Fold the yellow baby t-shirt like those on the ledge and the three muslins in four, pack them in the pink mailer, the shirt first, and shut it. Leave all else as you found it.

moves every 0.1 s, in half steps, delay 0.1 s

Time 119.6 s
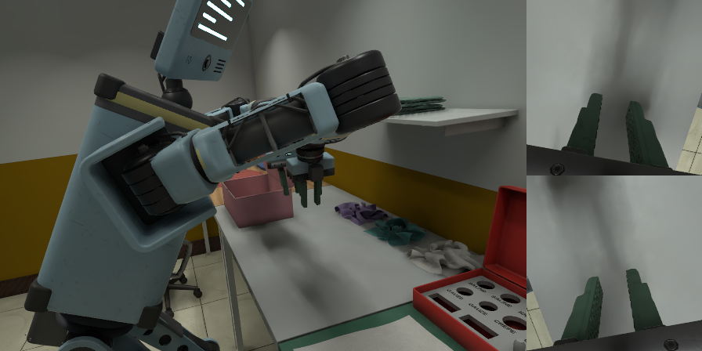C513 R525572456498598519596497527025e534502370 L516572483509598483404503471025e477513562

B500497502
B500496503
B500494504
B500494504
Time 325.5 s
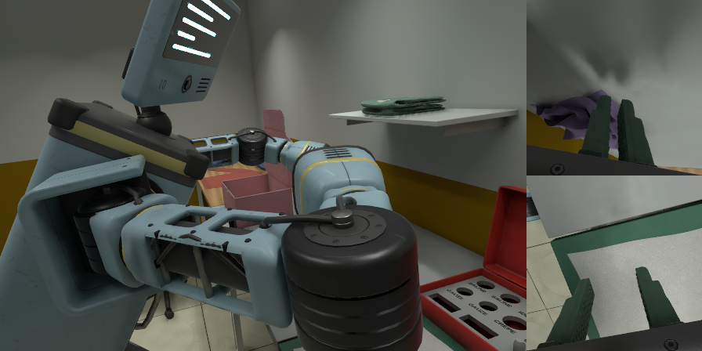C513 R523587382500600501596500529043e514534305 L567607509520582553407499536012e488538508

R501504498 L513512520502504499500
R501502498 L510508515502504499500
L506504510
hold
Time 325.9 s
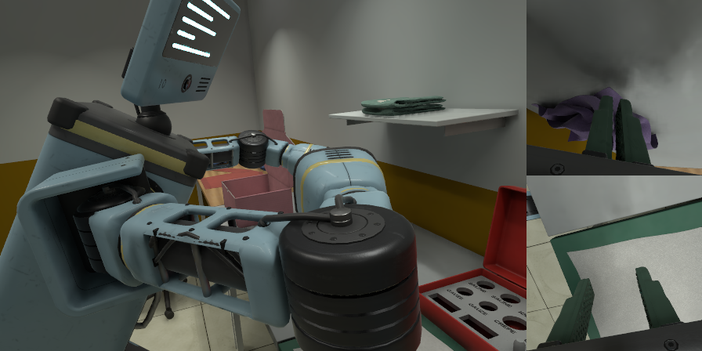C513 R523588382499600500596501529043e513534305 L570609514523581554408500540006e488540508

hold
hold
L508506515
L515514529
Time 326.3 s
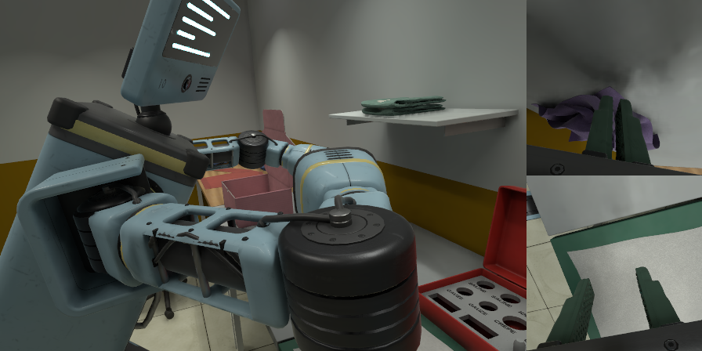C513 R523588382499600500596501529043e513534305 L571609515523581554408500540006e488540508

L513520528
L509518519
L506514510
L503510505
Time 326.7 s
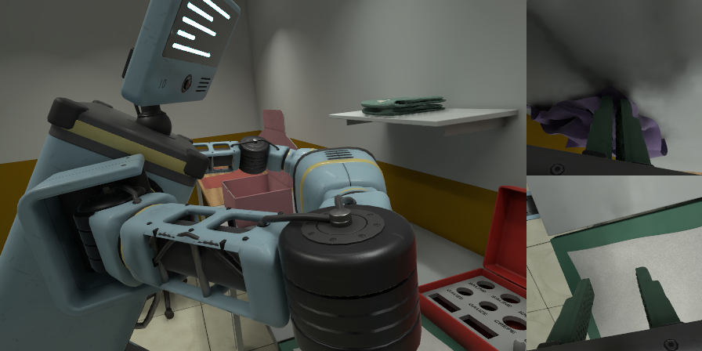C513 R523588382499600500596501529043e513534305 L573613520523581554408500540006e489544506

L499508502500500500497
hold
L500508500499500502505
L500508500499500502507
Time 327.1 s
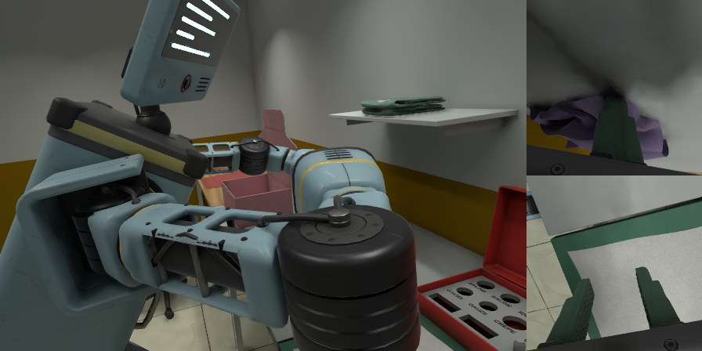C513 R523588382499600500596501529043e513534305 L574613520524581554408500540000e489545506

hold
hold
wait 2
L491508493
L483508487498500501500
